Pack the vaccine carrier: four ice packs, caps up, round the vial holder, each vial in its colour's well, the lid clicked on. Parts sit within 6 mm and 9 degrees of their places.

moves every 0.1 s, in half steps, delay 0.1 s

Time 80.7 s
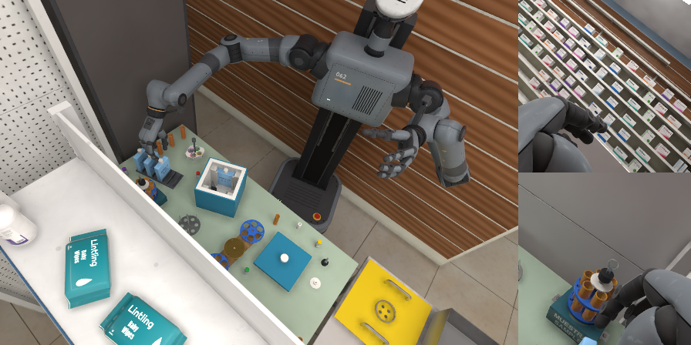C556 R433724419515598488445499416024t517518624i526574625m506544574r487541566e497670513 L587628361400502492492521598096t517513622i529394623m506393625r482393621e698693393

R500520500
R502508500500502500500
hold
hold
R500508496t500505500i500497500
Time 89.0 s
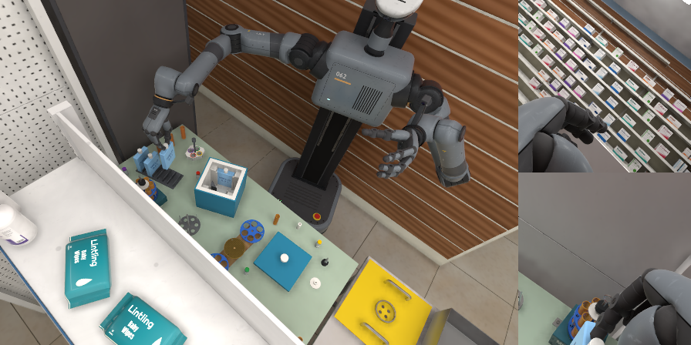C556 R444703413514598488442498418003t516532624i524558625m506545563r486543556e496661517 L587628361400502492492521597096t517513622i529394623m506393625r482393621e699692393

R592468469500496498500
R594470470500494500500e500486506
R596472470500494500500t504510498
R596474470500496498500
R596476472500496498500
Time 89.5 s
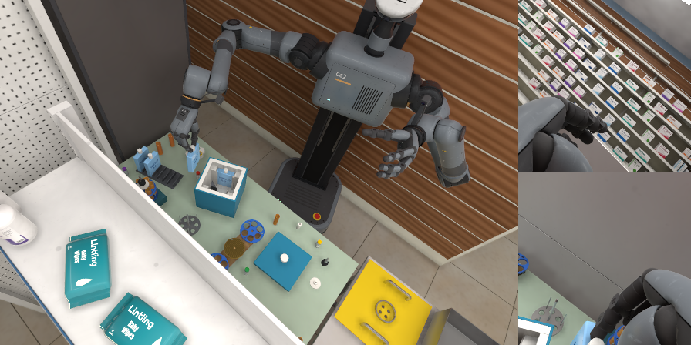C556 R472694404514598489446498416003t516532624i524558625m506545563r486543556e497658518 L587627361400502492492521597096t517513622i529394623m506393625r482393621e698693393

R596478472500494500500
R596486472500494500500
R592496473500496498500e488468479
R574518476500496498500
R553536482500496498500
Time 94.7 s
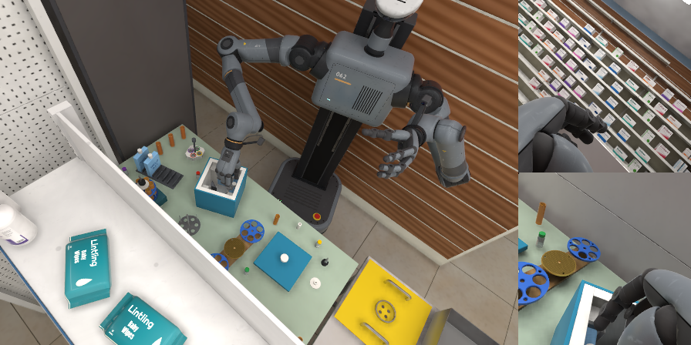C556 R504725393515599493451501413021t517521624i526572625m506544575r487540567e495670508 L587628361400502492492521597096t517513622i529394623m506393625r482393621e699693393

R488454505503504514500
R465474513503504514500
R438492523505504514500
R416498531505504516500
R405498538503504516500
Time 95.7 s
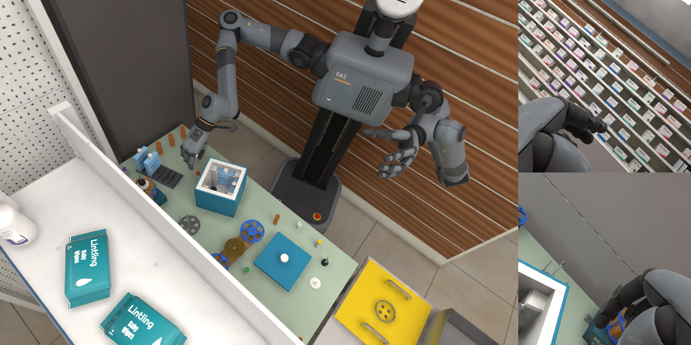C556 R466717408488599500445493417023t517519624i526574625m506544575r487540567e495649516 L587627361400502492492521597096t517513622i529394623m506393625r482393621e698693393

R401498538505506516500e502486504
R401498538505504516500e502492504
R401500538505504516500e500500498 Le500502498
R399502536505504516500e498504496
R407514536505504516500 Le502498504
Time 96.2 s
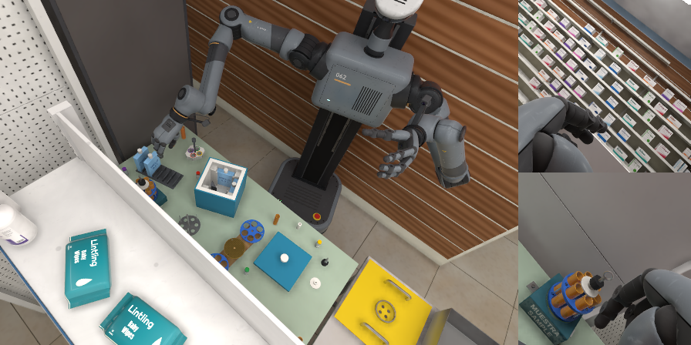C556 R435717419473596506442489419023t517519624i526574625m506544575r487540567e495646516 L587627361400502492492521597096t517513622i529394623m506393625r482393621e698693393

R420530530505506516500
R445538518505504514500
R475548510503504510500
R494536502500502506500
R502518500
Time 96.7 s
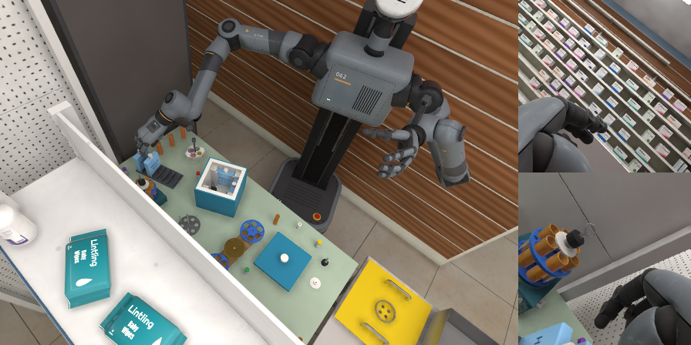C556 R422726424465593511441487421023t517519624i526574625m506544575r487540567e495656514 L587628361400502492492521597096t517513622i529394623m506393625r482393621e698693393

R502502498
hold
hold
R500510496500498500500t500506500i500494500
R498520494
R498524496502498500500i500494500
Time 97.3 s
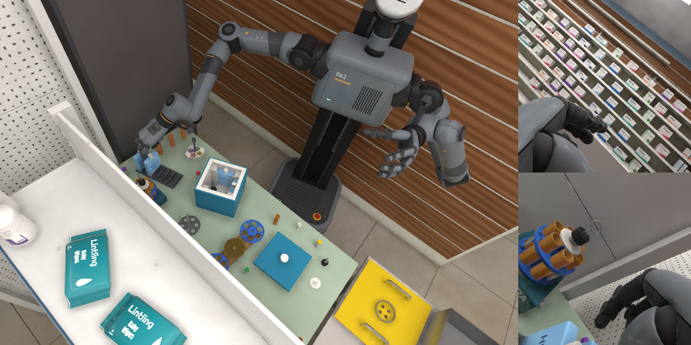C556 R422728423464593510441486420022t517520624i526573625m506544575r487540567e495660514 L587627361400502492492521597096t517513622i529394623m506393625r482393621e698693393

R500522498t500505500i500493500
R500518500t500504500i500494500
R500510500t500504500i500493500
R500504500t499504500i499493500
Rt499504500i499493500
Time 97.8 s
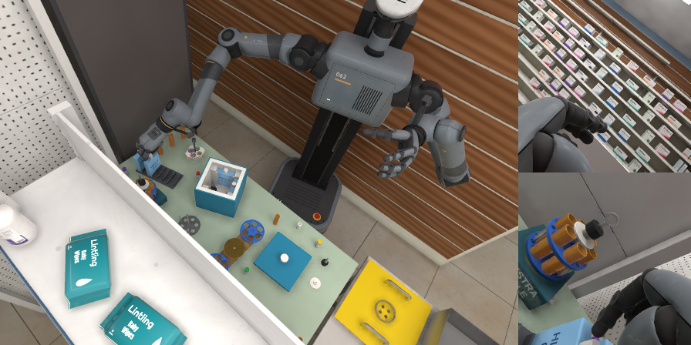C556 R422733423464593511442487419009t517528624i525563625m506544575r487540567e495664512 L587627361400502492492521597096t517513622i529394623m506393625r482393621e698693393

Rt500505500i500493500
Rt500501500
Rt501505499i500494498m500500499r500500499
Rt501509497i499491496m500500497r500500497
hold
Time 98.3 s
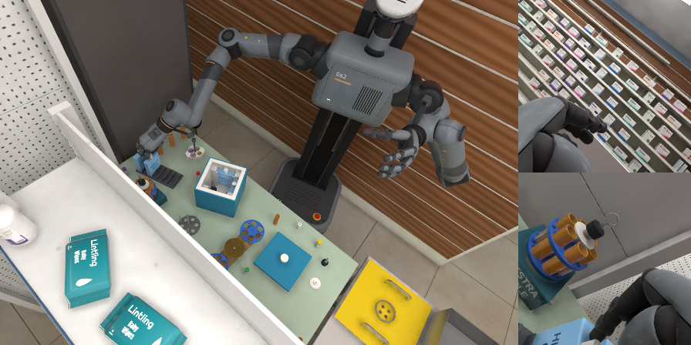C556 R422733423464593511442487419004t516530624i524557626m506544574r487540566e495664512 L587627361400502492492521597096t517513622i529394623m506393625r482393621e698693393

Rt501511497i499490496m500500497r500500497
R500494500m500500497r500500497
R500474500t502510498m500500497r500500497
R504448500
R516424495500498500500m500500497r500500497
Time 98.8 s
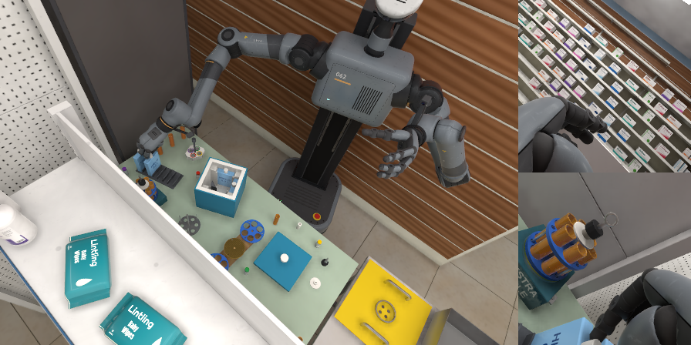C556 R422730423464593511442487420003t516531624i524557625m506544569r487540561e495660513 L587628361400502492492521598096t517513622i529394623m506393625r482393621e698693393

R533410489500496500500
R559416479500494500500
R582434469500494500500m500500497r500501498
R593448464500494500500e506456506
R597456464500494498500
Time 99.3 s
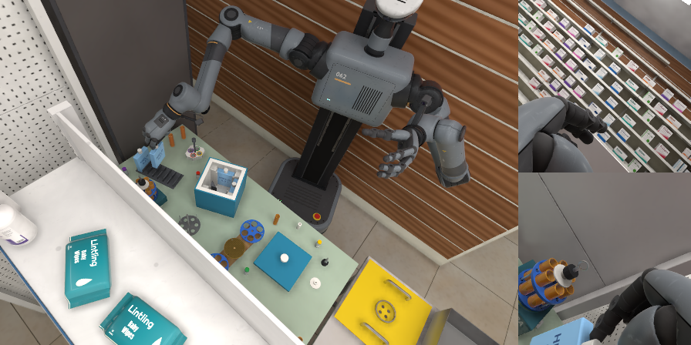C556 R436710418463592509446486417003t516531624i524557625m506544566r487541558e496643516 L587628361400502492492521597096t517513622i529394623m506393625r482393621e698693393

R597458464502494498500i499490497m500501498r500501499
R597458464502494500500
R597458464500494500500
R597458464500494500500e496468480
R597462464500494500500e497446468
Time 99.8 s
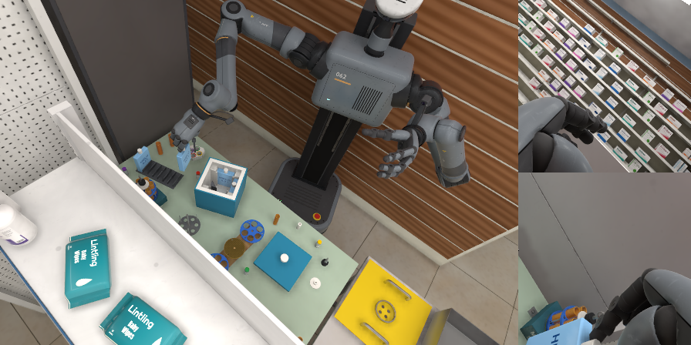C556 R460699409462592507450486414003t516531624i524557626m506545563r487542557e496640516 L587628361400502492492521597096t517513622i529394623m506393625r482393621e698693393

R593468464500494500500e502426456
R578484470500494498500e510420453
R558502477500494498500
R533520487
R512528495
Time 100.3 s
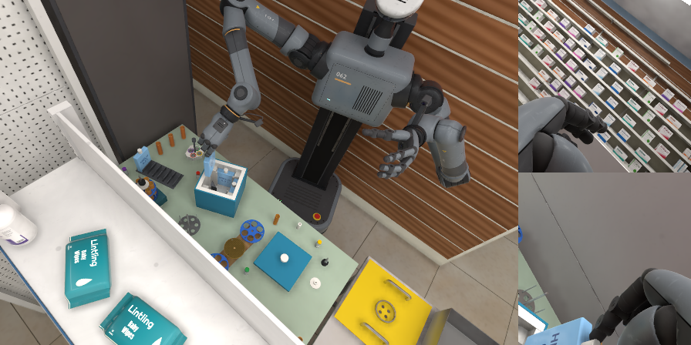C556 R482693400462592505455486412003t516531624i524556626m506545563r487542557e497621504 L587628361400502492492521597096t517513622i529394623m506393625r482393621e698693393

R500518498500498500500
R498506500
hold
hold
R494510498500504498500
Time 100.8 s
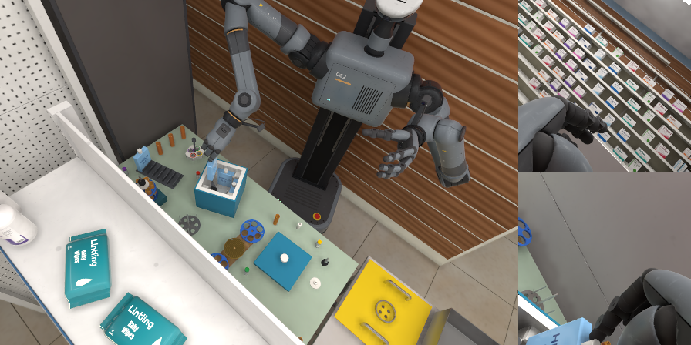C556 R484698400462592505456487411003t516531624i524556626m506545563r487542557e499616500 L587628361400502492492521597096t517513622i529394623m506393625r482393621e699693393

R486522495500506498500
R486528497500504500500
R492528501
R496526502
R500522502
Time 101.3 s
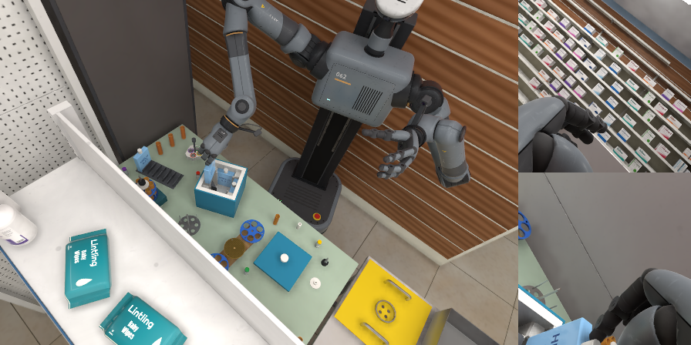C556 R481704399463593506453487413003t516531624i524556626m506545563r487542557e499613494 L587628361400502492492521598096t517513622i529394623m506393625r482393621e699693393

R500512500
hold
hold
hold
hold
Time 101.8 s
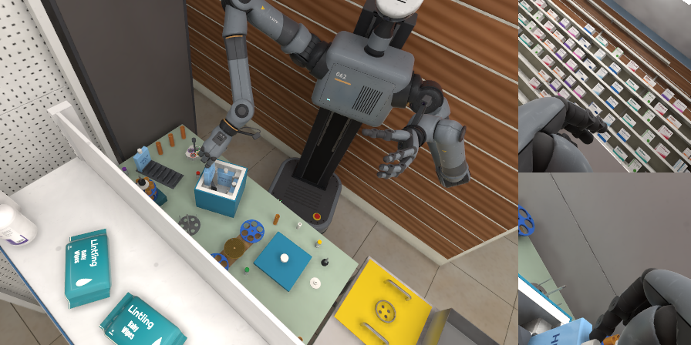C556 R481707399463593506453487413003t516531624i524556626m506545563r487542557e499613492 L587628361400502492492521598096t517513622i529394623m506393625r482393621e699693393

R502526500
R502552500498500500500
R502568500
R502572502498500500500
R502562502
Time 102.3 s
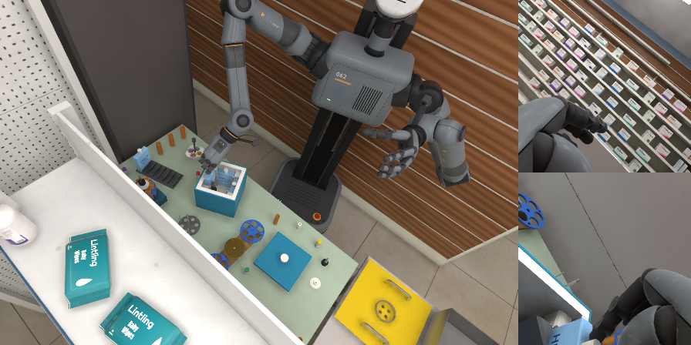C556 R481718400462592505453486413004t516531624i524557626m506545563r487542557e499614484 L587628361400502492492521598096t517513622i529394623m506393625r482393621e699693393

R502548502
R502534500
R502526500
R502512500
hold
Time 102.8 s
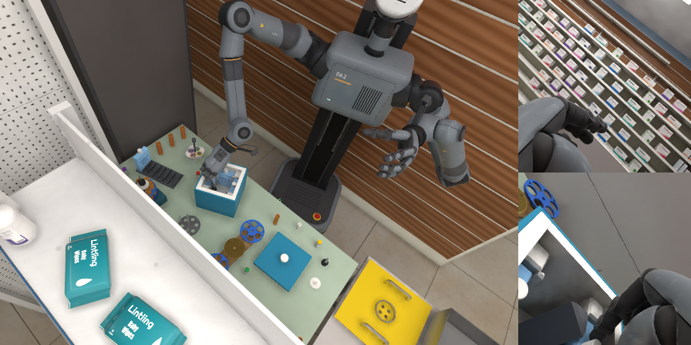C556 R481729400462592505453485413003t516531624i524556626m506545563r487542557e498619475 L587627361400502492492521597096t517513622i529394623m506393625r482393621e698693393

Rt504510497r500501499
hold
R500500500
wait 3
Rt502509498i499491497
Rt501504500i500496499
Rt500499500i500501500
Rt500499500i500501500
Rt500498500i500502500
Rt500498500i500502500
Rt501496500i501505500m500500501r500500501
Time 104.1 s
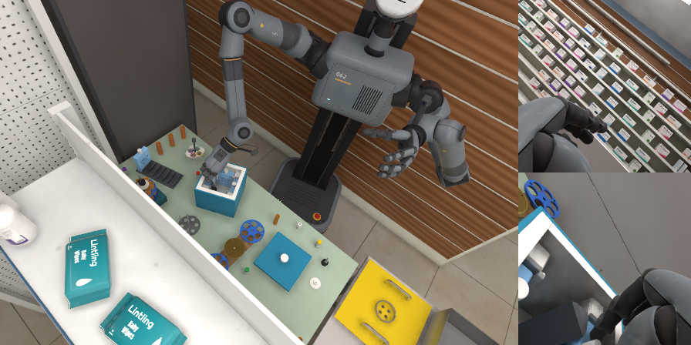C556 R481729400462592505453485413007t516528624i524559626m506545563r486543556e498619475 L587627361400502492492521597096t517513622i529394623m506393625r482393621e699693393

Rt501492499i501509499m500499505r500499505
Rm500498507
Rm500498508r500499505
Rt501497500i500501500m500500506r500499505
Rm500501504r500499505
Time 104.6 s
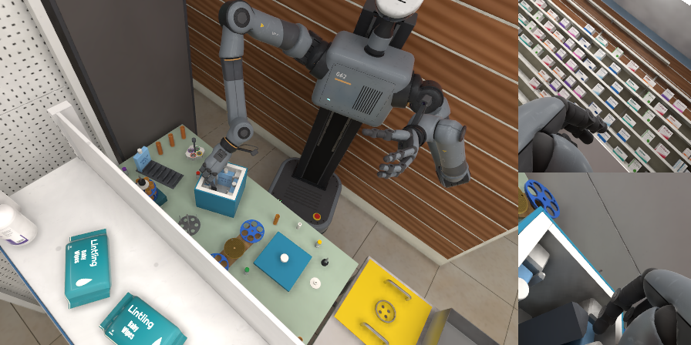C556 R481729400462592505453485413017t517521623i525567625m506543572r487542562e498619475 L587627361400502492492521597096t517513622i529394623m506393625r482393621e699693393

Rt501499501m500501503r500499504
hold
hold
R500480502t501500501
R500456502
R498436502498500496500t500502500
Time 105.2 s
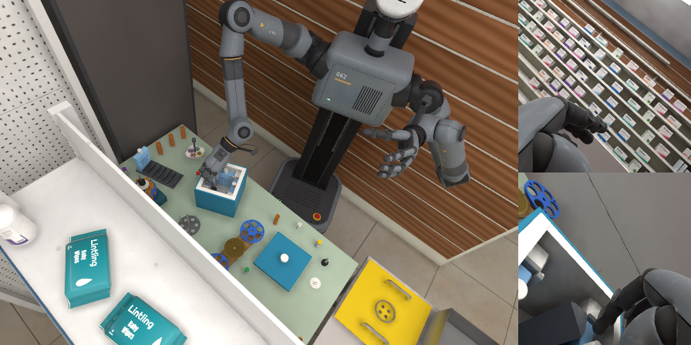C556 R481728400462592505453485413018t517520624i525567625m506544575r487541566e498618476 L587628361400502492492521598096t517513622i529394623m506393625r482393621e699693393

R492428505498498494500t499504500
R477430514497496490500t499505499
R460438523497498486500
R452450528497496484500
R448464530497494484500e493628617
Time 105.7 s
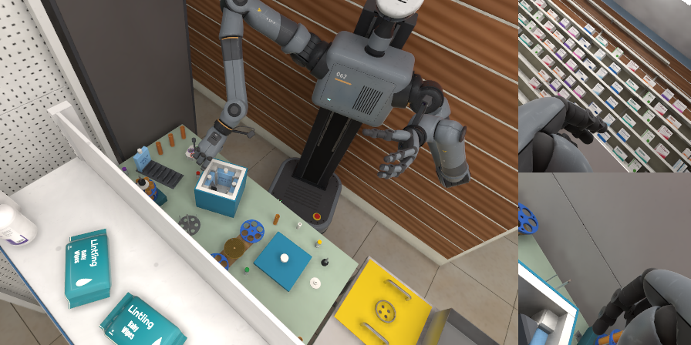C556 R475709403471596501453487413013t517525623i525567625m506544575r487541566e496627508 L587627361400502492492521598096t517513622i529394623m506393625r482393621e699693393

R445474535497494484500
R431472544499496486500
R425470544497496484500
R431476538497494482500
R446484528497494482500
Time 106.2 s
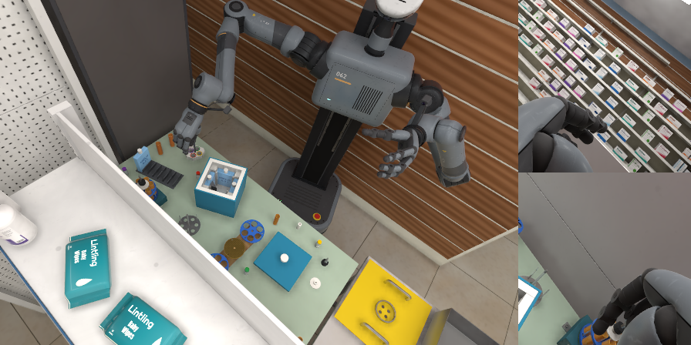C556 R460702412485599497456491411013t517526623i525567625m506544575r487541566e499644523 L587628361400502492492521598096t517513622i529394623m506393625r482393621e699692393

R469490514499496488500
hold
R500498500
R502500500500500500500
hold
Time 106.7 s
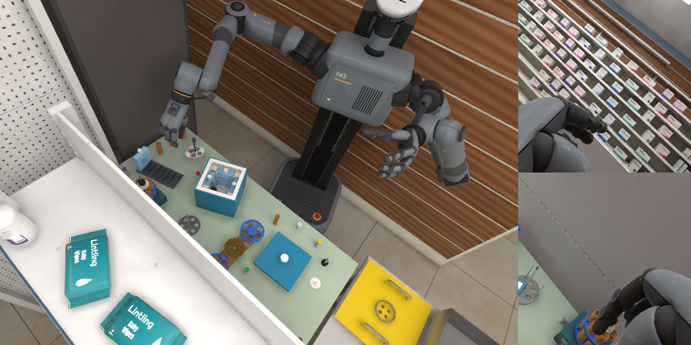C556 R453699416494600495458493409013t517526623i525567625m506544575r487541566e499644524 L587628361400502492492521598096t517513622i529394623m506393625r482393621e699692393

hold
R500506500e500498498 L500506500e500508498
R500520500e500514498 L500522500e500522498
R500538500e500534500 L500538500e500536500
R500548500e500542500 L500548500e502544506
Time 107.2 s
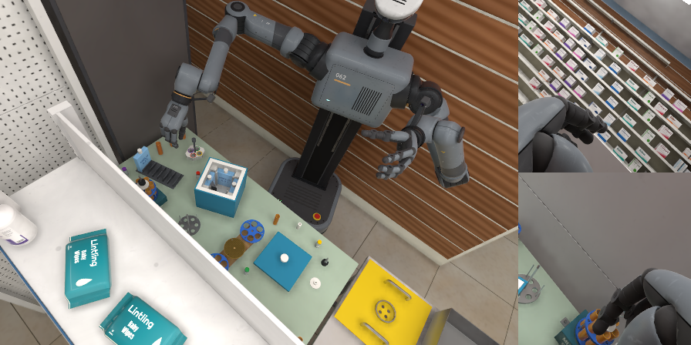C556 R453703416495600495458493409013t517526623i525567625m506544575r487541566e499648524 L587631361400502492492521597096t517513622i529394623m506393625r482393621e699697393

R500550500e500542498 L500550500e503546508
R500546500e500542498 L500546500e502544504
R500534500e500542500 L502534500e498538494
R500518500e500532502 L502518500e495526488
L500504500e495508492
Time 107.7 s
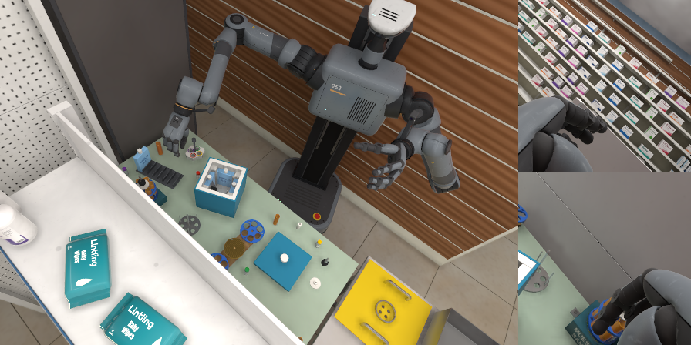C556 R453714416494600495458493409013t517526623i525567625m506544575r487541566e499659524 L587643361400502492492521598096t517513622i529394623m506393625r482393621e699708393

R502500500
hold
hold
R479504508t500499500i500502500
R455508516500502502500t500493500i501507500
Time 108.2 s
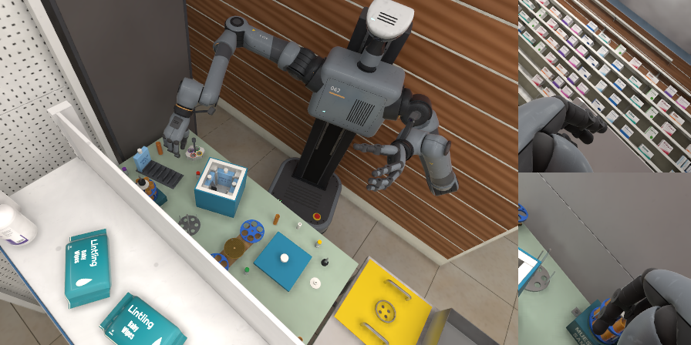C556 R453715416494600495458493409013t517526623i525567625m506544575r487541566e499658523 L587643361400502492492521597096t517513622i529394623m506393625r482393621e699708393

R433514521503506508500i501507500
R420518524503510516500t500494500
R412522527506514520500
R410522527506516520500i500501500
R416520525505514518500e489464465
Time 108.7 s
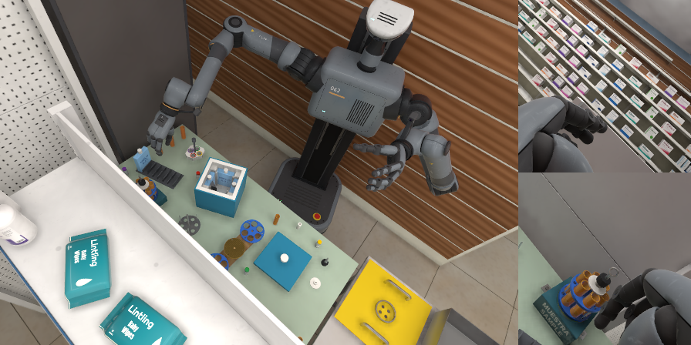C556 R435719422485599499452492412023t517519623i526574625m506544575r487541566e498656520 L587643361400502492492521597096t517513622i529394623m506393625r482393621e699708393

R425516520505512518500e489464461
R431512522505512518500e490494475
R439508521506514520500e489536493
R455514516507512517500
R478524506505508512500
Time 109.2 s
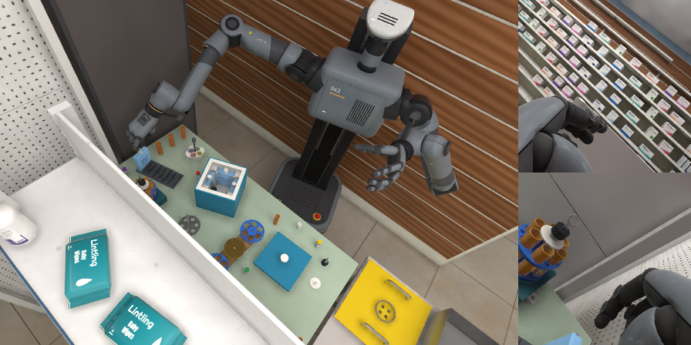C556 R413723429468594508443488419024t517519623i526574625m506544575r487541566e494656513 L587643361400502492492521598096t517513622i529394623m506393625r482393621e699708393

R494526500503506508500
hold
hold
hold
hold
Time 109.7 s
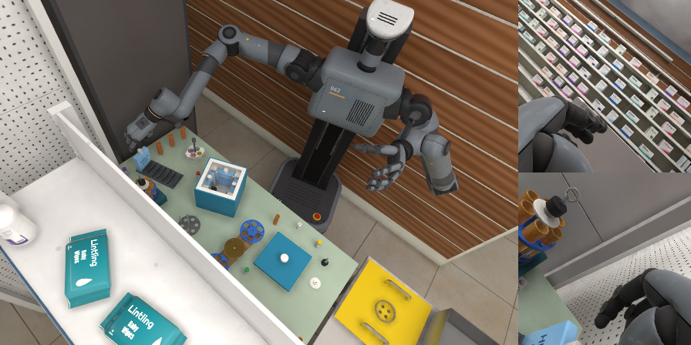C556 R411727429464593511441487421024t517519623i526574625m506544575r487541566e494662513 L587643361400502492492521597096t517513622i529394623m506393625r482393621e699708393

R500512498500496500500t500505500i499494500
R498522494500494500500
R498526496
R498522498t500504500i499494499
R500518500i499494500
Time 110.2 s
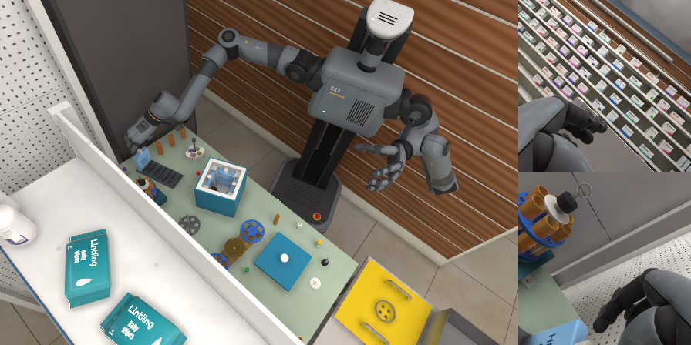C556 R411732428464593510443487419016t517524623i525568625m506544575r487541566e494667513 L587643361400502492492521598096t517513622i529394623m506393625r482393621e699708393

R500510500t500503500
Rt500503500i500496500
Rt500504500i499494500
Rt500504500
Rt500504500i499495500
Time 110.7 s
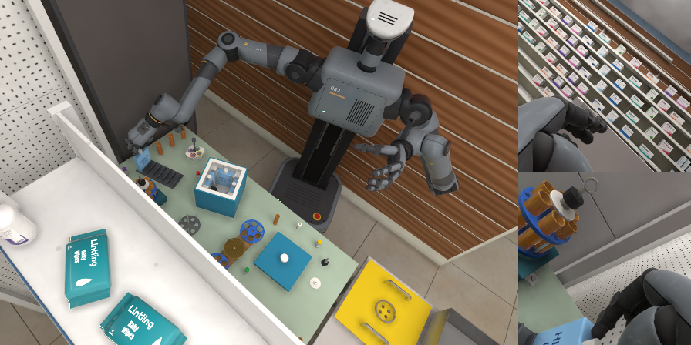C556 R411734428464593510443487419007t517528623i525559625m506544575r487541566e494668513 L587643361400502492492521597096t517513622i529394623m506393625r482393621e699708393

Rt500504500i499494500
Rt501500500i500498499
Rt501504499i500494498m500500499
Rt501507498i499492496m500500497r500500497
Ri499493497
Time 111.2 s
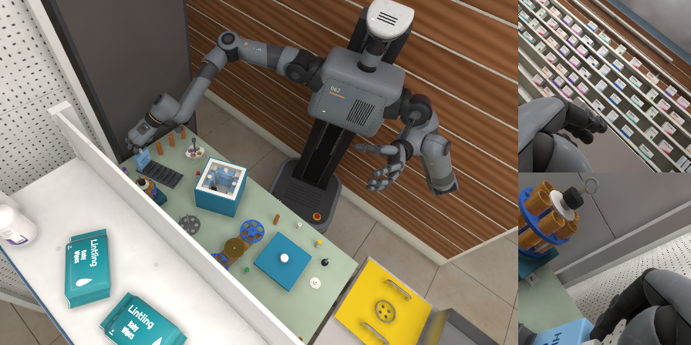C556 R411734428464593510443487419004t517530623i524557625m506544574r487541566e494668513 L587643361400502492492521597096t517513622i529394623m506393625r482393621e699708393

Rt500508498i499492497m500500497
Rt501508498m500500497r500500497
Rm500500497
Rm500500497r500500497
hold
Rm500500497r500500497
R502496500
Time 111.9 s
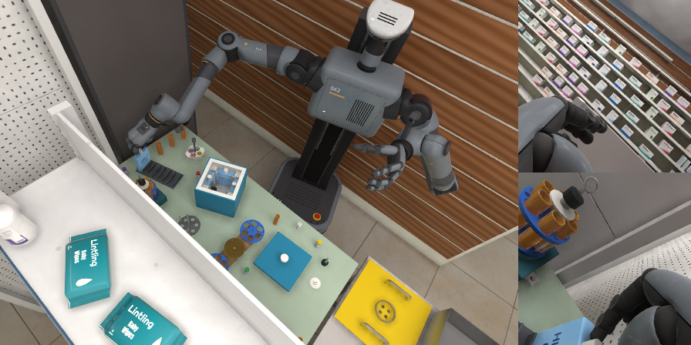C556 R411734428464593510443487419003t516530623i524557625m506544568r487541560e494668513 L587643361400502492492521597096t517513622i529394623m506393625r482393621e699708393

R502476500
R500452500500498502500m500501498r500501499
R502430502500488500500
R508420501500478500500e510396495
R517428493500474500500e512422497
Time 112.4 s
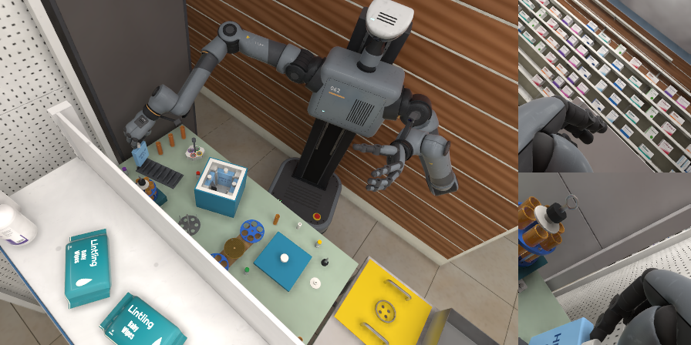C556 R410722429463593508448486416004t516530623i524557625m506545565r487542558e494659513 L587643361400502492492521597096t517513622i529394623m506393625r482393621e699708393

R525446486502474498500e509478509
R523452488502474498500e508510521
R533448483500470500500e508524529
R550446476500466500500e506526526
R562450471500464500500e506520520
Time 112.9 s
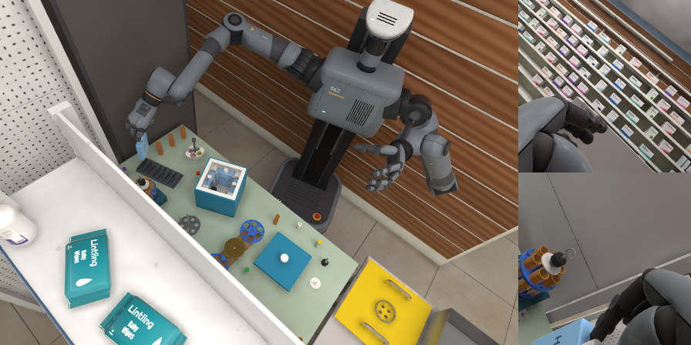C556 R420706424462593497475486404004t516530623i524557625m506545565r487542558e497654519 L587643361400502492492521597096t517513622i529394623m506393625r482393621e699708393

R570462466500462500500
R571474464502462500500
R571478462502462500500
R573482462500462498500
R575482464500462498500
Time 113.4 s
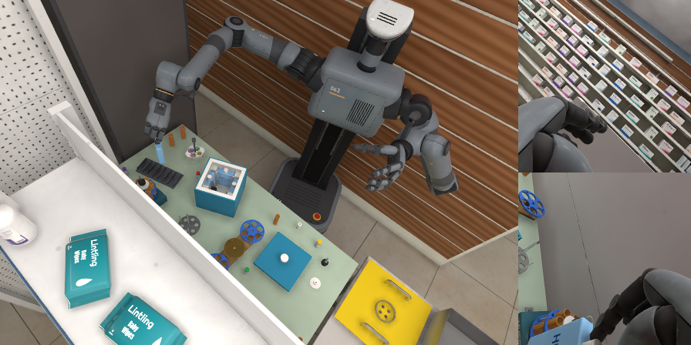C556 R437699415465592485506487401004t516530623i524557625m506545565r487542558e498657521 L587643361400502492492521598096t517513622i529394623m506393625r482393621e699708393

R573482464500464500500e495496490
R573484462502464500500e495486486
R573484462502462498500e492486481
R573484462500462498500e492484479
R571484462500464498500
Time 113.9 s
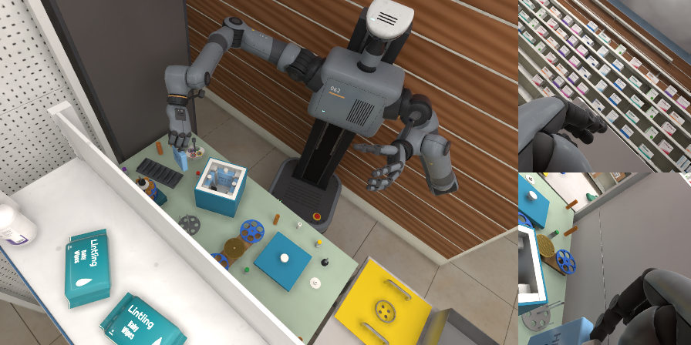C556 R459694403473593473544487411004t516530623i524557625m506545565r487542558e496655516 L587643361400502492492521598096t517513622i529394623m506393625r482393621e699708393

R571484464500464498500
R564486469500466500500
R554490474500472500500
R548490476500476498500
R541490481500478498500
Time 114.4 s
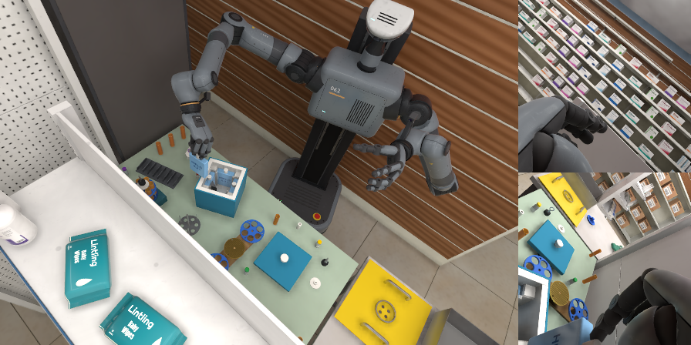C556 R475692395481593467566487426004t516530623i524557625m506545565r487542558e495648510 L587643361400502492492521597096t517513622i529394623m506393625r482393621e699708393

R537492481500480500500t503508499m500500499r500501499
R539496481500480500500
R539500481500480498500
R538508479500474500500
R542520479500468500500
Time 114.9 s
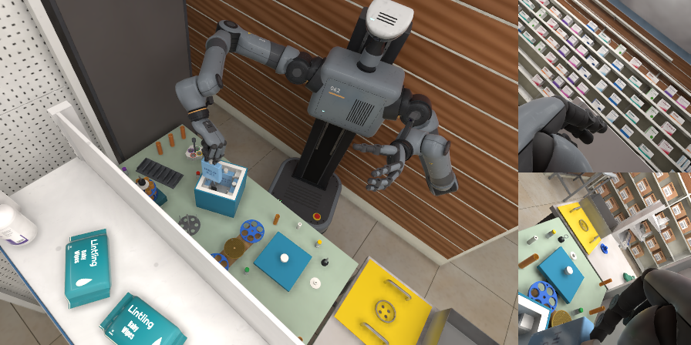C556 R486691389489593464580487441004t517530624i524557625m506545564r486543557e492652504 L587643361400502492492521597096t517513622i529394623m506393625r482393621e699708393

R529530486500474500500
R510534495500484500500
R500522500
R500506502500498500500
hold
